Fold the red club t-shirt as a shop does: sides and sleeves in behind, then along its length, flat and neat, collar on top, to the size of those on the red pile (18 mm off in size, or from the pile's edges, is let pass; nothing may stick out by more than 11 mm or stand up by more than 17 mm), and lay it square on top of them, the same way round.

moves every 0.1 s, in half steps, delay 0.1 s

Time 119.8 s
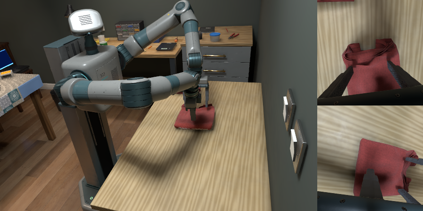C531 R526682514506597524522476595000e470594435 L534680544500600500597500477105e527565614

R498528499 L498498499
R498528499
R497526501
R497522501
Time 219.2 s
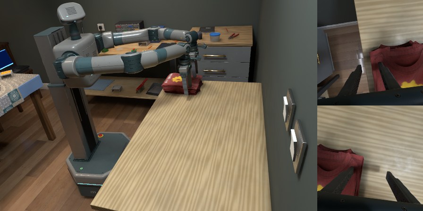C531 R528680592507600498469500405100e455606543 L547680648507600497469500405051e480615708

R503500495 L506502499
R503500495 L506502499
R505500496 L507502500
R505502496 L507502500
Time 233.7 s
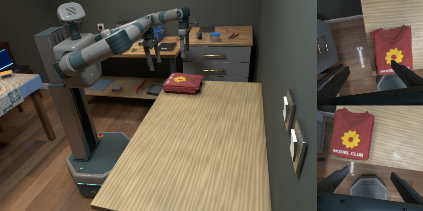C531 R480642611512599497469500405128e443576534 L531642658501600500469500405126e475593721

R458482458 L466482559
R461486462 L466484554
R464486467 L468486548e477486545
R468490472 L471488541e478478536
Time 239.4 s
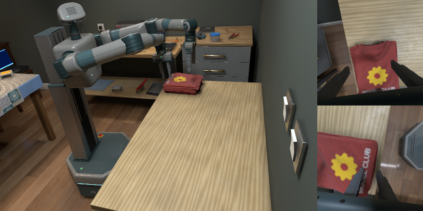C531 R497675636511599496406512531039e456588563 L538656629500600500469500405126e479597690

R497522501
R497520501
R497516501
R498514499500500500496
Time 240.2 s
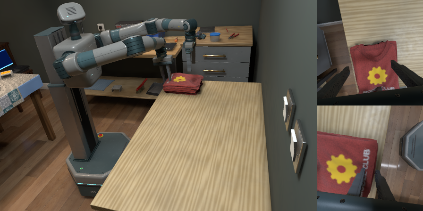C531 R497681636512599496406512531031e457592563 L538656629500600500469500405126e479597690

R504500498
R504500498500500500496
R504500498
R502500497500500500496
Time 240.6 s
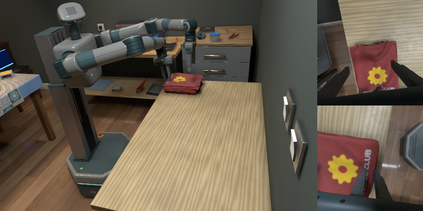C531 R498681636512599496406513531023e457592563 L538656629500600500469500405126e479597690

R504500498
R504500498500500500496
R504500498
R504502498502500501496
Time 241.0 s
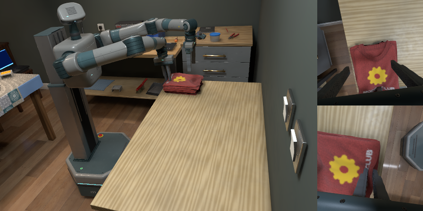C531 R499681636512599496406513531015e457592563 L538656629500600500469500405126e479597690

R504500498
R504500498502500501497
R505500496
R505500496500500500497
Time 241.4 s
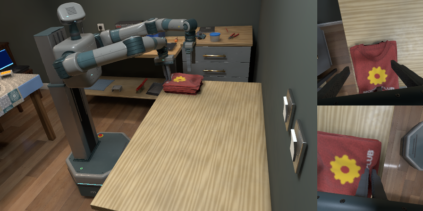C531 R499680636512599497406512531009e457592563 L538656629500600500469500405126e479597690

R505500496
R505500496
R505500496500500500497
R505500496
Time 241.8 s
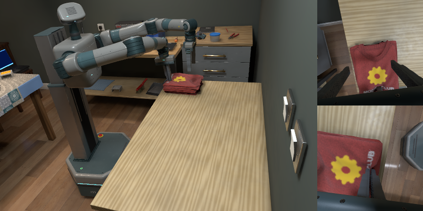C531 R500680635511599497406512531005e457592563 L538656629500600500469500405126e479597690

hold
hold
hold
R499500497498500499506
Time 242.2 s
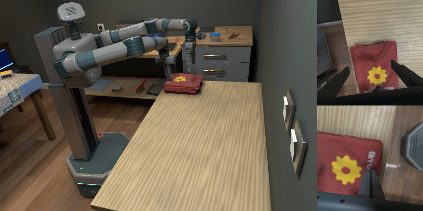C531 R501680635511599497406512531003e457593563 L538656629500600500469500405126e479597690

R499498497
hold
R498496499
R496496499
hold
R493496500
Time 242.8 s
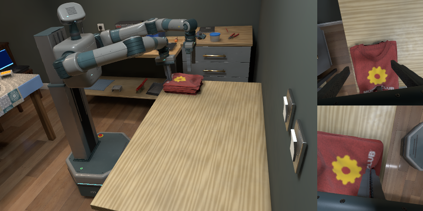C531 R501680635512599496406512531004e457592563 L538656629500600500469500405126e479597690

R493496500
R492496502
R492496502
R492498502
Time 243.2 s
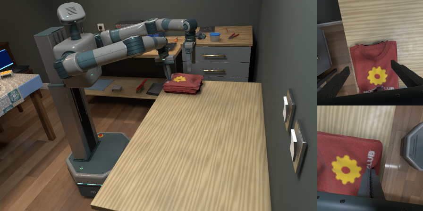C531 R500680635512599496406512531004e457592563 L538656628500600500469500405126e479597690

R492498502
hold
hold
hold
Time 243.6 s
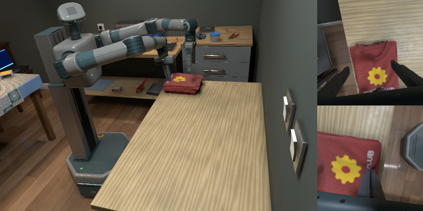C531 R499680636512599496406512531004e457592563 L538656629500600500469500405126e479597690

hold
R496498499
hold
R493498500
hold
R492498502
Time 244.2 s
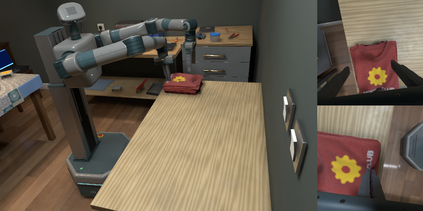C531 R499680636512599496406512531004e457591563 L538656629500600500469500405126e479597690

hold
R492498502
R492498502
R492498502
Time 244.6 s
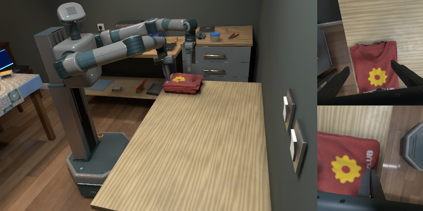C531 R498680636512599496406512531004e457591563 L538656629500600500469500405126e479597690

R492498502
hold
R493498500
hold
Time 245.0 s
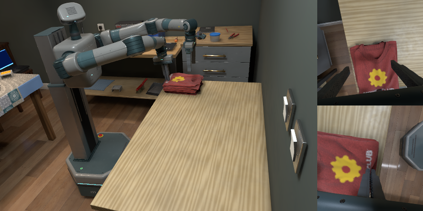C531 R497680636512599496406512531004e457591563 L538656629500600500469500405126e479597690

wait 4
R496498499
R494498501
R492498502
R492496502
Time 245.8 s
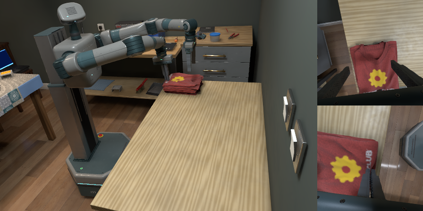C531 R497680636512599496406512531004e457591563 L538656629500600500469500405126e479597690

R492496502
R492496502
R492498502
R492498502
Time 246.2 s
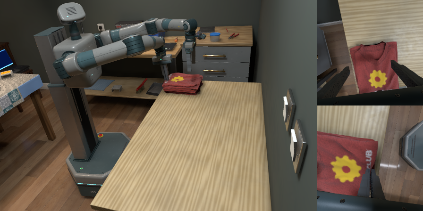C531 R496679637512599496406512531004e457591563 L538656629500600500469500405126e479597690

R492498502
hold
R493498500
hold
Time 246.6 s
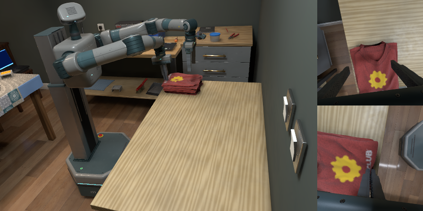C531 R495679637512599496406512531004e457590563 L538656629500600500469500405126e479597690

hold
hold
R496498499500500500490
hold
R494498501
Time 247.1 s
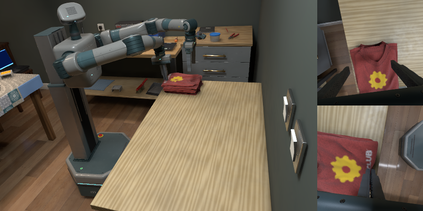C531 R495679637512599496406512531003e457590563 L538656629500600500469500405126e479597690

hold
R494498501
R494498501500500500510
R492498502502500501508
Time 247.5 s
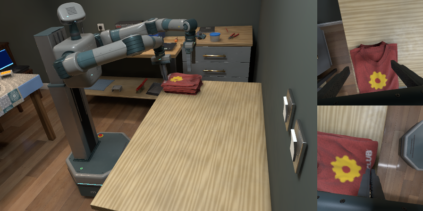C531 R494679637512599496406512531005e457590563 L538656629500600500469500405126e479597690

R490498501500500500506
R490498501
R490498501500500500513
R490498501
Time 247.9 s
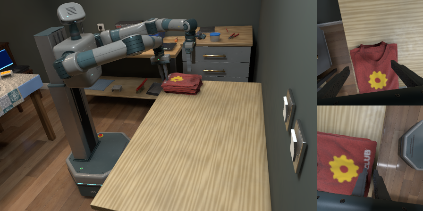C531 R493679638512599496406512531026e456590563 L538656629500600500469500405126e479597690

R492498502500500500508
R492498502
R492496502
R492490502
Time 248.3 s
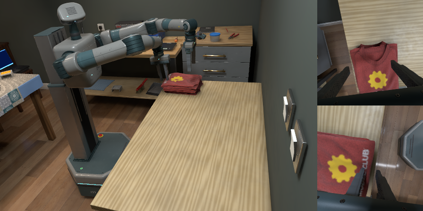C531 R492679638512599496406512531034e456590563 L538656629500600500469500405126e479597690

R493482500
R493472500
R493466500500500500503
R492460502
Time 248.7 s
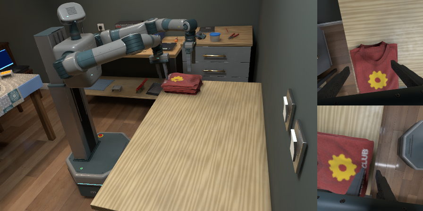C531 R491677638512599496406512531034e456589563 L538656629500600500469500405126e479597690

R492456502500500500504
R492454502
R492454502
R490456501
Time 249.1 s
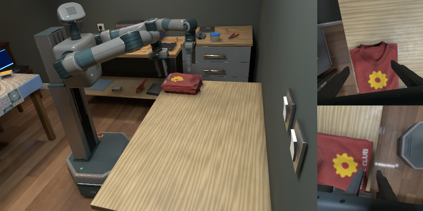C531 R490670639512599496406512531038e455585563 L538656629500600500469500405126e479597690

R490458501
R492462502e493478500
R494468501
R496478499
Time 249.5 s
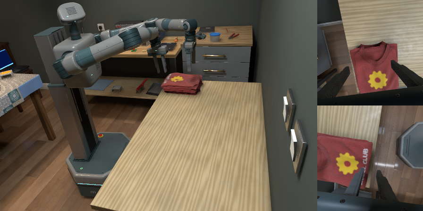C531 R489664639512599496406512531038e454581563 L538656629500600500469500405126e479597690

hold
hold
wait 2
R497498501500496500500 L496506495
R498498499500490500500 L495516489500500500497
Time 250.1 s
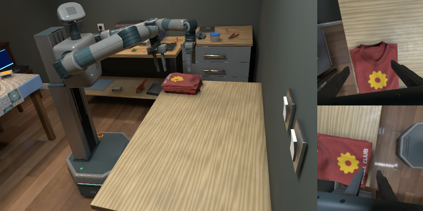C531 R489662639512599496406512531038e453579563 L538656629500600500469500405126e479597690

R498500499499484502500 L494528484
R498500499499480502500 L493536481
R498500499497476501500 L494542479
R500500500497474501500 L493544481500500500497
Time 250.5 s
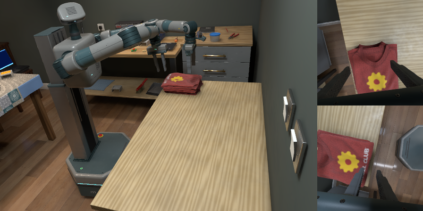C531 R489662639511599496404512524038e453580563 L538660627500600500469500405123e479599689

R501500498497474501500 L495544482
R501500498497472501500 L494544484
R501502498497470501500 L496542488
R501502498497468501500 L496538492498500499500
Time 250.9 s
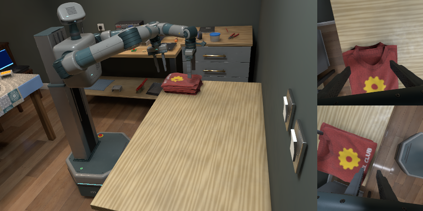C531 R489662639511599496401512510038e454581562 L537667624500600500469500405120e480603687

R501504498496466502500 L496530495
R502502497496464502500 L497526498
R504504498496464502500 L497520498
R504504498496464502500 L498518499
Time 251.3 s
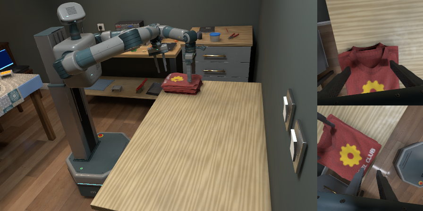C531 R490663639511599497401511492038e454583562 L537673623500600499469499405120e480606687

R504506498496462502500 L498518499
R504506498496460502500 L500520500
R504506498497460501500 L498522499
R505504496497460501500 L498522499
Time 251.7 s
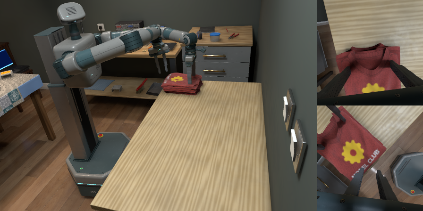C531 R491664638510599497405509472038e455585562 L537676623500600499469499405120e480608687

R505504496496460502500 L498520499
R507506497496460502500 L498516499
R507508497496460502500 L500510500
R507508497496460502500 L501506498
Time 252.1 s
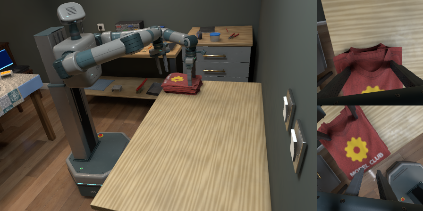C531 R492665638510599497413507451038e455587561 L538679623500600499469499405120e480610687

R507508497496460502500
R508508496497462501500 L504504498500500500503
R508508496497462501500 L506504499
R508508496497464501500e503512499 L507504497
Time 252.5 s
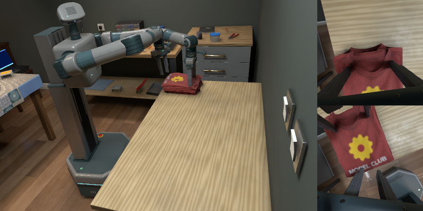C531 R493667638509600497426505433038e456589561 L538680623500600499469499405122e480610686

R507508497496464502500e502510504 L507504497
R507508497496466502500 L507504497
R507508497496466502500 L507504497
R507506497497468501500 L509504497
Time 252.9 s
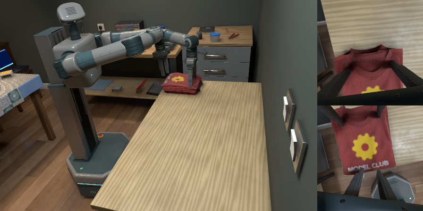C531 R495668637509600497440503420038e456591561 L539680622500600500469500405123e480611684

R507506497497470501500 L508504496
R507506497497472501500 L508504496
R507506497497474501500 L507504497
R507504497497476501500 L507504497
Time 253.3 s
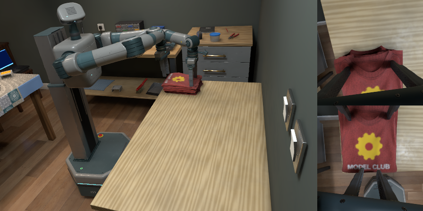C531 R496669637509600497454502411038e457592561 L540680622500600500469500405123e480611683

R504504498499480502500 L507504497
R504504498499482502500
hold
hold
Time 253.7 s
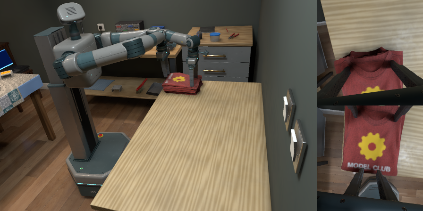C531 R497670636508600497465500406038e457593561 L541680622499600500469500405123e480611681

hold
R498500499500498500500
hold
hold
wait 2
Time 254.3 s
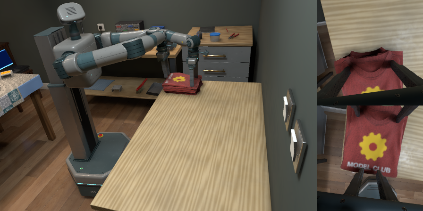C531 R497671636508600497469500405038e457594561 L541680622500600500469500405123e480611681

R500498500
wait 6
R498500499 L501504498
R498502499 L504504498
R501504498
R501506498 L504504498
R504506498501500503500 L504502498
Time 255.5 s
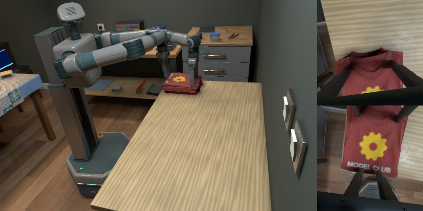C531 R497671636508600497469500405038e457594561 L541680621500600500469500405123e480611681

R503506499 L507502497
R503506499
R501504498 L507504497
R499506497
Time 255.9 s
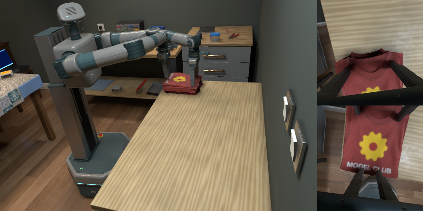C531 R498672636507600498469500405038e457595561 L542680621499600500469499405123e480611679

R499508497 L504502498
R499512497
R500516500502500501500
R500518500501500503500
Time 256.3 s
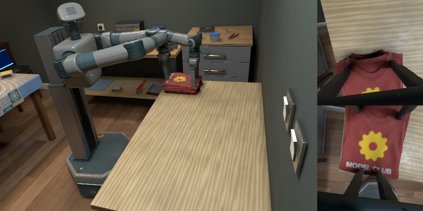C531 R498674636507600498469500405038e457596561 L543680621500600500469499405123e480611678

R500520500
R500520500
R498518499
R498516499
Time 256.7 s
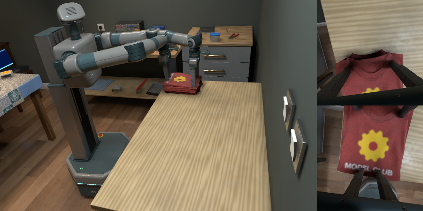C531 R498677636505600498469500405038e458598561 L543680621500600500469499405123e480611678

R498512499502500501513
R500508500
hold
R497502501
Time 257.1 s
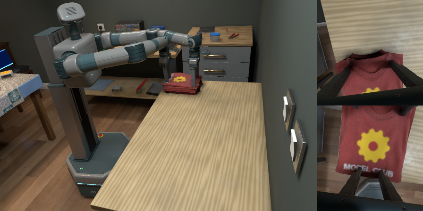C531 R498679636505600498469500405051e458600561 L543680621500600500469499405123e480611678

R497502501
hold
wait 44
R498500499500500500511
hold
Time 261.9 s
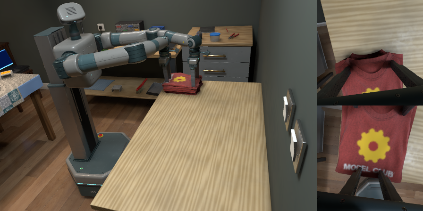C531 R498679636505600499469500405051e458600561 L543680621500600500469499405123e480611678

hold
hold
R500500500500500500511
hold
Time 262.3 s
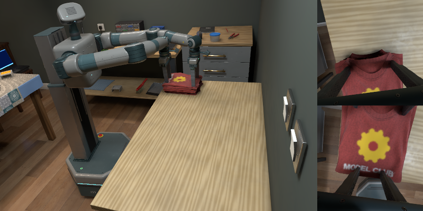C531 R498679636505600499469500405072e458600561 L543680621500600500469499405123e480611678

R500502500500500500512
hold
R497502501500500500511
hold
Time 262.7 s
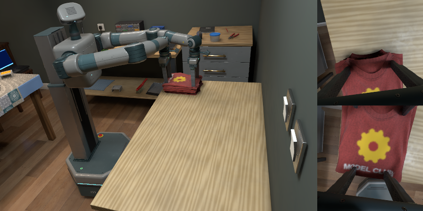C531 R498679636505600499469500405094e458600561 L543680621500600500469499405123e480611678

R497500501500500500511
hold
R498500499500500500512
hold
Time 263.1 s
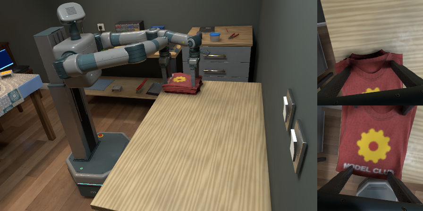C531 R498679636505600499469500405116e458600561 L543680621500600500469499405123e480611678

R498502499500500500511
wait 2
R498504499
R498506499
R498508499
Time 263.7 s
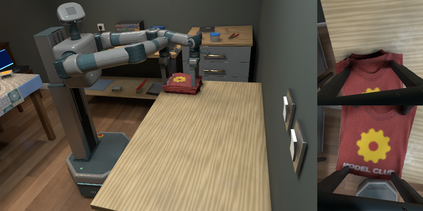C531 R498679636505600499469500405127e458600561 L543680621500600500469499405123e480611678

R498508499
R498508499
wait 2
R498500499
R498494499
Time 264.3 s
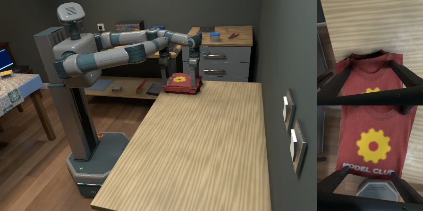C531 R498680636505600499469500405128e458600561 L543680621500600499469499405123e480611678

R500484500
R500476500498500499500
R500466500
R500460500499500497500
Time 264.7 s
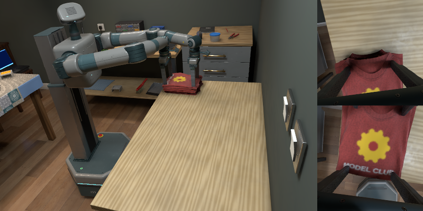C531 R498678636505600498469500405128e458600561 L543680621500600500469499405123e480611678

R501454498499500497500 L500494500
R504450498499500494500 L498484499
R504448498 L497474501
R504446498499500494500 L497466501
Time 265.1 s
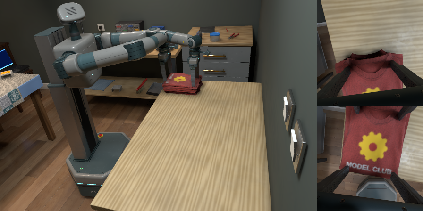C531 R499672636506600498469500405128e457596561 L543679621500600499469499405123e480611678

R504446498499500494500 L494462501
R502450497499500494500e493468503 L492462502
R504456498499500494500 L491462503
R504462498498500496500 L491464503
